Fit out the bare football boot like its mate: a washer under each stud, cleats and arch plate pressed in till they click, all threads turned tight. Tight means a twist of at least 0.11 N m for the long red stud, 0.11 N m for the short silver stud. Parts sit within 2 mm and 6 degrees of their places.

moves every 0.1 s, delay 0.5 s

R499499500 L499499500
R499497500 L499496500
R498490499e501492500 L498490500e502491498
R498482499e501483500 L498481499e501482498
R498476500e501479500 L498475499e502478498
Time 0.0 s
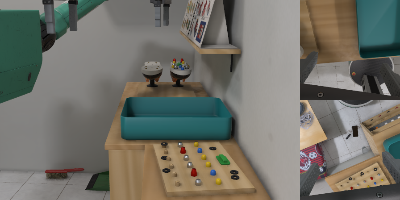C515 R441519508500600500528500596110e395478428 L512522617500600501471501404110e449482685

R498475500e501479501 L498475500e502478498
R499476500e501479500 L499477500e502478498
R499479500e501480500 L499478500e502479498
R499482499e501481500 L499481499e502480499
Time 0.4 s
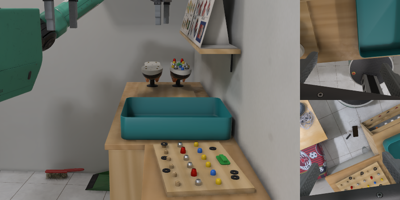C515 R441516508499600500528500596110e395477428 L512518617500600501471501404110e449480685

R499489499e502486499 L499489499e502485499
L499496500
hold
hold
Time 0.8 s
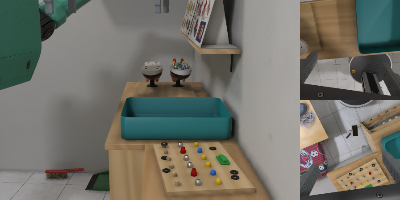C515 R441505508499600500528500596110e395465428 L512507617500600501471501404110e449468685

hold
hold
B500501502
B501504510
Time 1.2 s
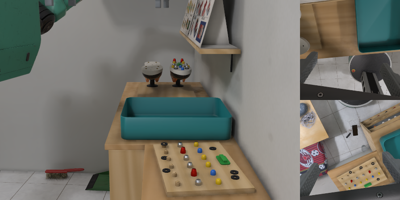C515 R441502508499600500528500596110e395461428 L512504617500600501471501404110e450464685

B503508520
B504513530
B504517540
B505521549
B506524557
